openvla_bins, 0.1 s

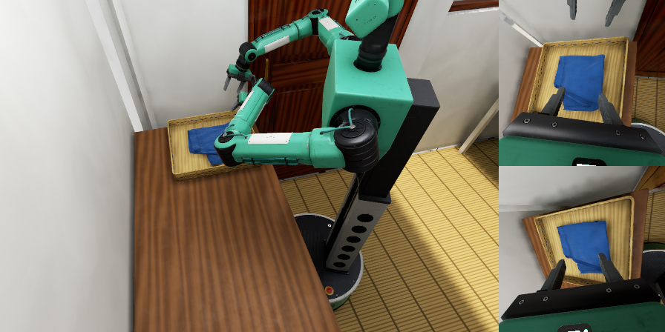R -89 -393 1508, -40 68 61, 88 10 47, 63. L -42 -269 1405, -48 24 85, 88 11 46, 64. Base. Camera 1944, 1 -67 -75

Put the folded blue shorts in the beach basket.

128 123 123 128 128 128 146 128 123 123 128 128 128 148 128 128 128
